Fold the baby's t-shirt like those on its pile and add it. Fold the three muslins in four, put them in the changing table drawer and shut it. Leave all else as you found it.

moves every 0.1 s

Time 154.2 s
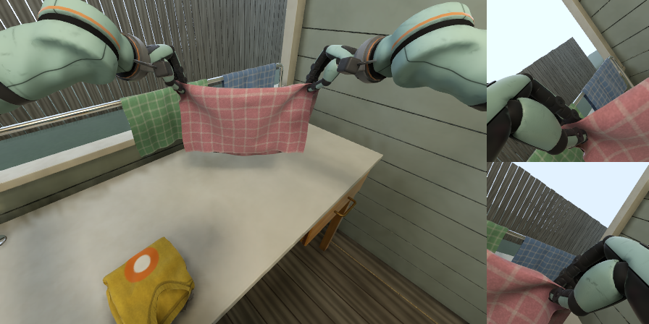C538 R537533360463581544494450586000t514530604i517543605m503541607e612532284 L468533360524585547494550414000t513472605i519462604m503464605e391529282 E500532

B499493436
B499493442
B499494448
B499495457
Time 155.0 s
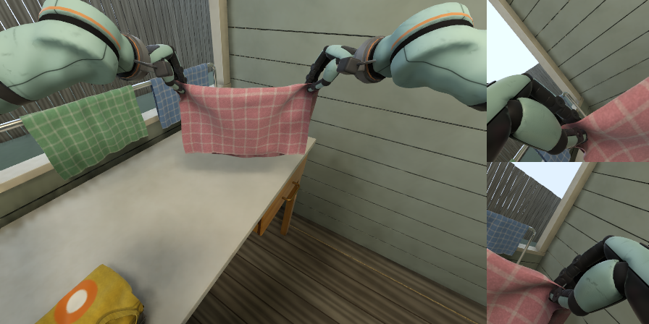C538 R537533360463581544494450587000t514530604i517543605m503541607e613532281 L468533361524585547494550414000t513472605i519462604m503464605e393529285 E500532

hold
hold
hold
hold
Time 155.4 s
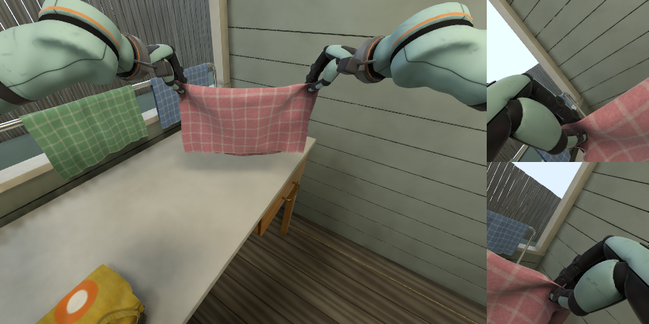C538 R537533360463582544494450587000t514530604i517543605m503541607e614532280 L468533361524585547494550414000t513472605i519462604m503464605e393529285 E500532

hold
hold
hold
hold
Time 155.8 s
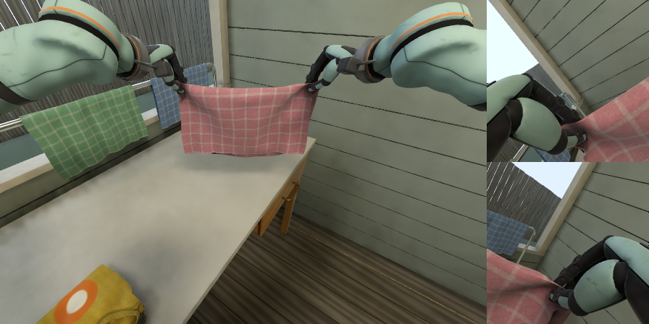C538 R537533360463582544494450587000t514530604i517543605m503541607e614532280 L468533361524585547494550414000t513472605i519462604m503464605e393529285 E500532

hold
hold
hold
E514511
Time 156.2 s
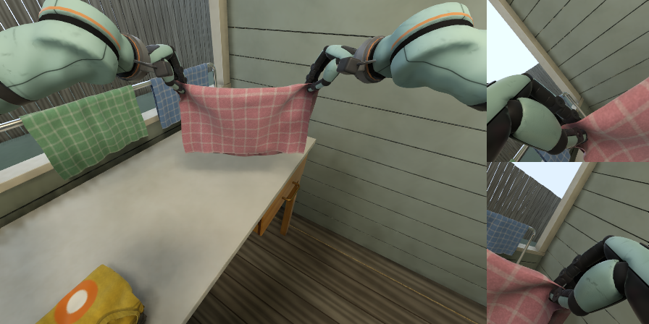C539 R538533360463582544494450587000t514530604i517543605m503541607e614532280 L469533361524585547493550414000t513472605i519462604m503464605e393529285 E500532

E538531
E560550
E566555
E550541
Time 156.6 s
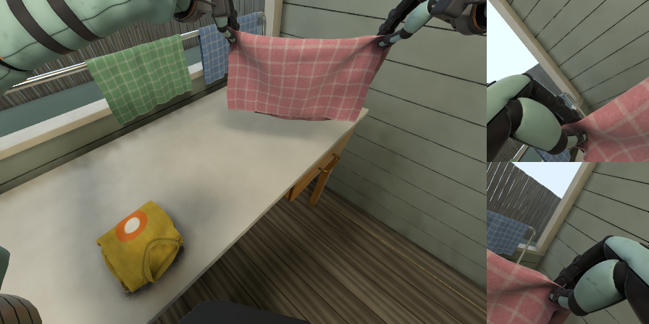C548 R563530352473582551512450586000t514530604i517543605m503541607e622529259 L496530367533585541476550417000t513472605i519462604m503464605e407526308 E512541

hold
hold
hold
hold
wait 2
